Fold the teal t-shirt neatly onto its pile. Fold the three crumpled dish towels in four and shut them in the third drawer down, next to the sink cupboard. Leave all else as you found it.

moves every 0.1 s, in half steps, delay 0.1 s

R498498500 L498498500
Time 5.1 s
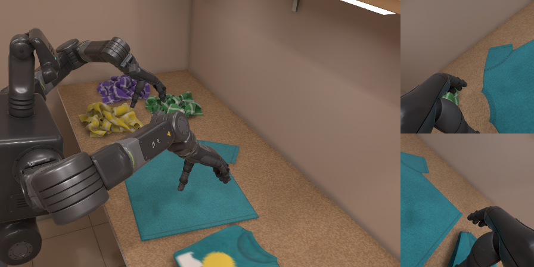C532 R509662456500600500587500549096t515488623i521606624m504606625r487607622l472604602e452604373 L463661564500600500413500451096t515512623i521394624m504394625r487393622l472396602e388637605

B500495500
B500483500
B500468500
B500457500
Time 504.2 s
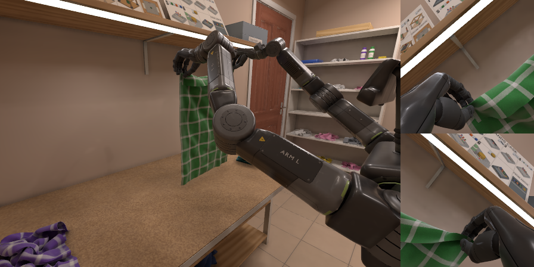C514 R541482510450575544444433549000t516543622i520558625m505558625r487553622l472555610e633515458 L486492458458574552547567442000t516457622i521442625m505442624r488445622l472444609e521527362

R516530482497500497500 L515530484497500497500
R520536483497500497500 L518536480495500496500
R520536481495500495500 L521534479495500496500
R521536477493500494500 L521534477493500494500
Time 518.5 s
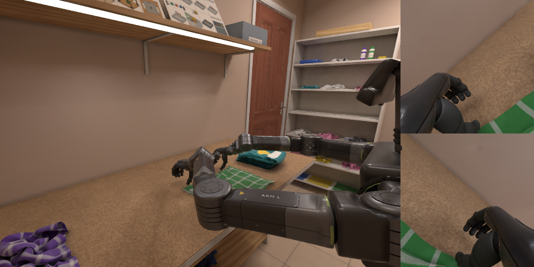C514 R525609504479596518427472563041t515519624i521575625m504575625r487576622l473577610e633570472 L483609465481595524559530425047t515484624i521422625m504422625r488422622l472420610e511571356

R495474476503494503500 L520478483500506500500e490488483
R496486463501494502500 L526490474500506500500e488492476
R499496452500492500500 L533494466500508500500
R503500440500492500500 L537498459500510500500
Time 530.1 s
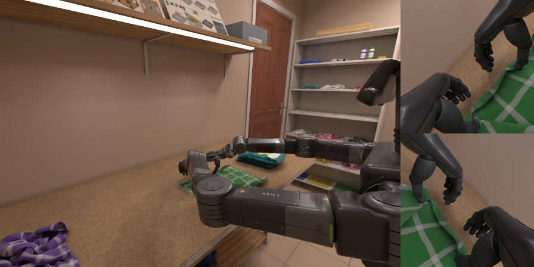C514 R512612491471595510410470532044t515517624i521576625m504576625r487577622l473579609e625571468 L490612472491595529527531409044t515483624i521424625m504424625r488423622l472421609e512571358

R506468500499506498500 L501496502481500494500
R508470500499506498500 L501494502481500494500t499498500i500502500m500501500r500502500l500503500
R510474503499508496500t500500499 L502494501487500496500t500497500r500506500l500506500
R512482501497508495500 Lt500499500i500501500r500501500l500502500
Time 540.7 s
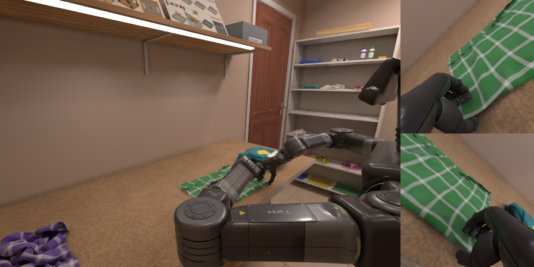C514 R579614466496600504429495570034t515522624i521571625m504572625r488572622l473574609e671564479 L522614417497600504562505422034t515478624i521429625m504429625r488428622l472426609e503566325

hold
R501502498
hold
Rt500502500i500498500m500498500r500498500l500498500 Lt500498500i500502500m500502500r500502500l500502500
Rm500499500r500494500l500494500 Lt500497500i500501500m500501500r500505500l500505500
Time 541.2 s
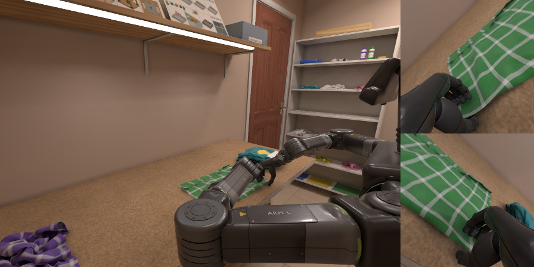C514 R579614466496600503429495570034t515522624i521571625m504571625r488572622l473574609e671565478 L522614417497600504562505422034t515478624i521429625m504429625r488428622l472426609e503566325

Rt501508499i500496500m500498500 Lt500491499i500503500m500502500r500505500l500505500
Rt501515497i500493498m500497499l500495500 Lt501485497i500506499m500503499r500504500l500504500
Rt501514497m500497499r500498500 L501502498i500506499m500503499l500503500
R502500499t501511497i500494498m500496499r500497500l500497500 Lt501487496i500507498m500505499r500503500l500503500
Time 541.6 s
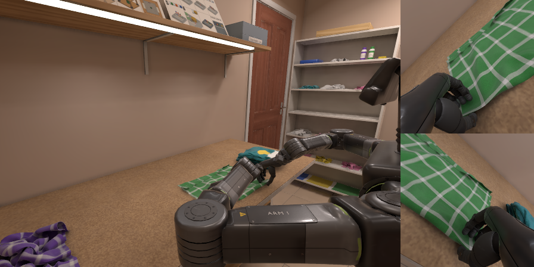C514 R579615466496600503429495570019t516532622i521565624m504569624r488566622l473568609e671565479 L522615417497600504562505422020t516468623i521434625m504432624r488434622l472432609e503566325

Rt501507498i500495499m500496499 Lt500492498i500506499r500503500l500503500
Rt500505499m500496500r500498500l500498500 Lt500496499m500504500r500503500l500503500
Rt500502500i500498500r500498500l500498500 Lt500500501i500501500r500502500
R501498498t500502500m500497500r500497500l500497500 L501500498t500500501i500501500m500502500r500503500l500503500
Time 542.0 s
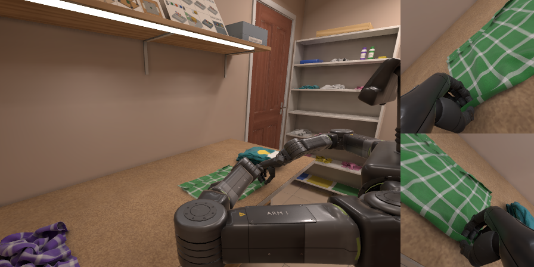C514 R579615466496600504429495570006t517541620i521559623m504565624r488563622l473565609e672565478 L522615417497600504562505422006t516459620i521440623m504436624r488437622l472435609e503566325

Rt500503500i500498500m500497500l500497500 Lm500502500
Rt500502500r500498500 Lt500500501r500503500l500502500
Rt500503499i500497500m500497500r500498500l500498500 Lt500499500i500501500m500503500l500502500
Rt500505499i500496500m500496500r500497500l500498500 L503500497t500494498i500504500m500504500r500502500
R503500497 Lt500493497i499505499m500504499l500502500
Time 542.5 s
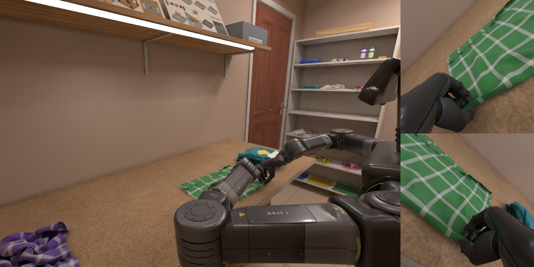C514 R579615465496600504429495570003t517542621i521558623m504562624r488560622l473562609e672565478 L522615417497600504562505422006t516460622i521441624m504437624r488441622l472438609e503567324

Rt500506498i500496499m500497499r500498500l500498500 Lt500493497m500504499r500502500
Rt500507497i499494498m500496499r500498500l500497500 Li500505499m500504499l500502500
Rr500498500 Lt501494498
L501500496r500501500
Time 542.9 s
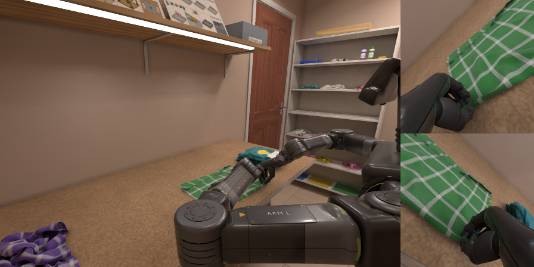C514 R579615465496600504429495570001t517543621i521557624m504560624r488557622l473559609e672565478 L522615417497600504562505422001t516458621i521442624m504440624r488443622l472441609e503567324

Rt500507498 Lt501493498m500502500r500501500l500501500
R503500497 Lt501492498i499506498m500502500
Rr500499500l500499500 L502500499r500501500l500501500
Rt500508497i500493498m500496499 Lt501492497m500503499r500502500l500502500
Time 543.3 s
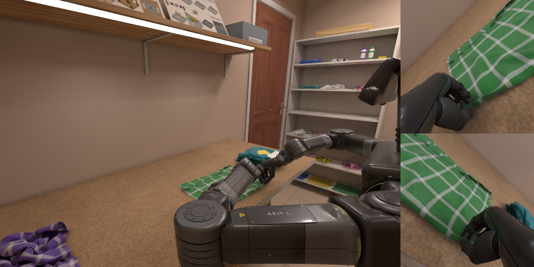C514 R579615465496600504429495570000t516543621i520557624m504559624r488556622l473557609e672565478 L522615417497600504562506422000t516458622i521443624m504442624r488444622l472442609e503567324

Lt501491497i500507498
Rr500499500
R502500499l500499500 Lm500503500
Ri500493498 Lr500501500l500501500
Lt501490496i500508497
Lm500503499r500501500
Rt500509497i500493498m501496499r500499500
Li499508498
R500498500m500496499 L501498498
R495484505500498500500t500510496i499492497l500499500 L496484505l500501500
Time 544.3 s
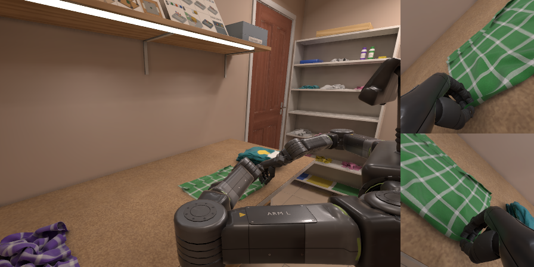C514 R579615465496600504429494570000t517542622i521556625m504558625r488553622l473556609e672565478 L522615417497600504562505422000t516458622i521443625m504444624r488447622l472445609e503566324

R488466511r500499500 L488468511500498500500t501489496m501503499r500501500
R485456515502496501500m500497499l500499500 L485456515502498501500
R485454516 L487454517i499508497m500502499e499474510
R482452520501496502500 L485452516501498502500t501489496i499509497m500503499r500501500l501501500
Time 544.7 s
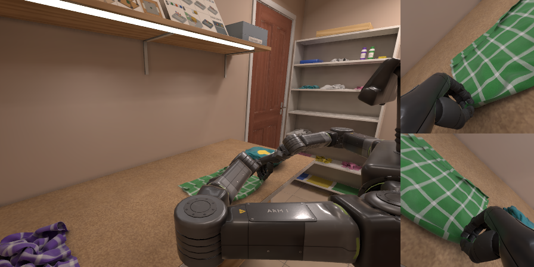C514 R577609467496600504428494569000t516543622i520557625m504555624r488552622l473555609e671563479 L520609419497600504563506423000t516457622i521443625m504445624r488448622l472446609e502564325

R479450521i500491497 L482450518
R479448523501498502500 L479448521503500503500l500501500
R476444526503500503500l499499500e487470501 L476444524
R473442530503500503500e481474501 L474442526503500503500
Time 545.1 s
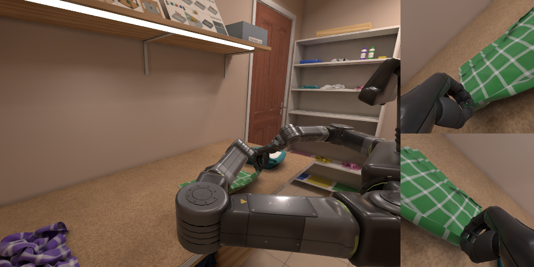C514 R573599472495600505426493567000t516543622i521556625m504554624r488552622l473554609e669559479 L516599423495600506563508423000t515457622i520443625m504446624r488449622l473447609e503559328

R470442533505500504500t501510496r500499500l500499500e479478500 L471442529505500504500
R469440535505500505500 L468440530505500504500
R467436536 L468436532505500504500e505470518
R466436538503500503500 L466436532505498504500
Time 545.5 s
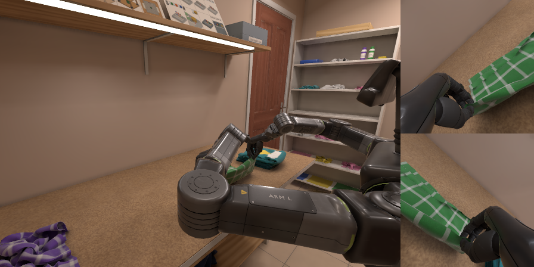C514 R566586480492599507427489567000t516543622i521556625m504554624r488552622l473553609e665553479 L509587430493599508563511423000t515457622i520443625m504445624r488449622l472447609e503554332

R464436538505500505500 L466434532505500504500
R464436538505500505500 L466436532505500505500
R467436534505500505500 L468436532505500505500
R470436533507500506500 L470438531507500504500
